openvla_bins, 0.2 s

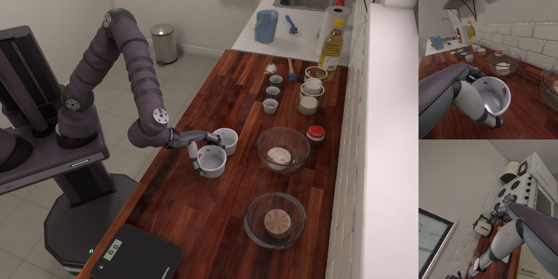R -556 9 641, 100 0 1, 1 84 -54, 114, tips 15 -24 137, 21 109 141, 4 109 141, -13 110 136, -28 111 118. L 8 75 941, 52 75 40, -63 66 -41, 86, tips 15 5 140, 21 -96 141, 4 -97 141, -12 -94 136, -28 -95 120. Camera 837, -5 -68 -73

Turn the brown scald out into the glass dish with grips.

128 128 128 128 128 128 255 128 128 128 128 128 128 128 128 128 128 128 128 128 128 128 125 135 139 115 114 116 159 128 128 128 128 128 128 128 128 128 128 128 128 128 128 128
